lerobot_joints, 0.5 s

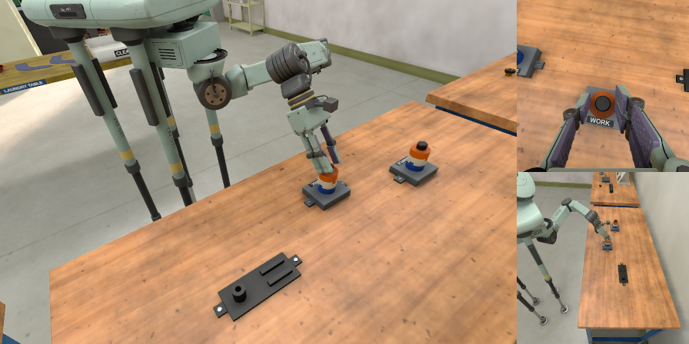R joints -43 96 67 133 101 89 -66, 649 -187 111, 51 -22 -83, -41 -91 0, 37. Torso joints 618. Camera 723 -723 519, -34 69 -63, 92 39 -7
{"j1.pos": -42.8, "j2.pos": 95.8, "j3.pos": 67.3, "j4.pos": 132.6, "j5.pos": 101.3, "j6.pos": 89.3, "j7.pos": -65.9, "grip.pos": 31, "t1.pos": 618.2}

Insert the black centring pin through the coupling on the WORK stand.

{"j1.pos": -42.2, "j2.pos": 97.9, "j3.pos": 61.7, "j4.pos": 130.6, "j5.pos": 96.3, "j6.pos": 92.3, "j7.pos": -64.8, "grip.pos": 54, "t1.pos": 618.6}
